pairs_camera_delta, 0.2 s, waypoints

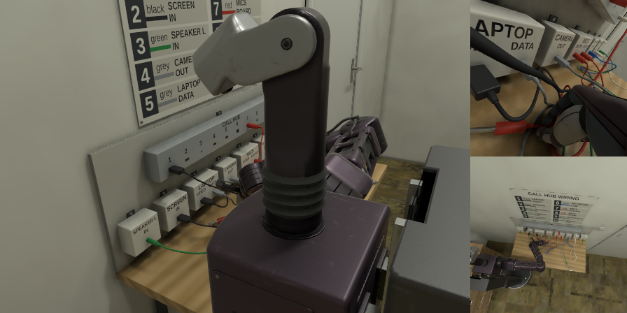R 12 164 1004, -23 87 43, 18 -40 90, 0, tips 13 30 105, 13 50 105, 5 36 63, -8 33 55, -18 33 50. Base. Camera 1422, -5 -92 -40

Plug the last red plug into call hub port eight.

position x=+0 y=+0 z=+0 thumb thumb_x=+0 thumb_y=+4 thumb_z=+0 index index_x=+1 index_y=-4 index_z=+0 ring ring_x=+0 ring_y=+0 ring_z=+0 little little_x=+0 little_y=+0 little_z=+0
